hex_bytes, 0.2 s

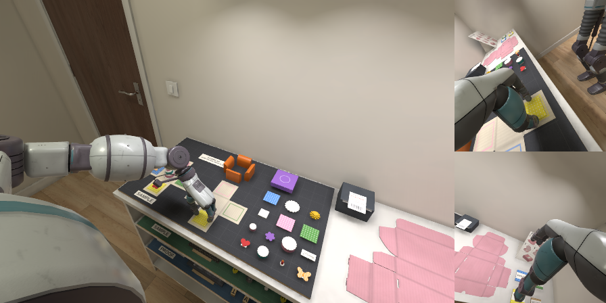R 695 189 64, 0 100 0, 63 0 77, 119, tips 21 -14 152, 30 130 154, 6 130 155. L -95 687 499, 0 100 0, -87 0 50, 24, tips 21 -28 153, 22 -89 155, 9 -55 88. Base. Head 39 37. Camera 723, 0 60 80, 100 0 0

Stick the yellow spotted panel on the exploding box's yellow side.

8008008008008008000008008008008008008008008008008057EF7D9800800800C738007F4800800800800800802816800800800800800
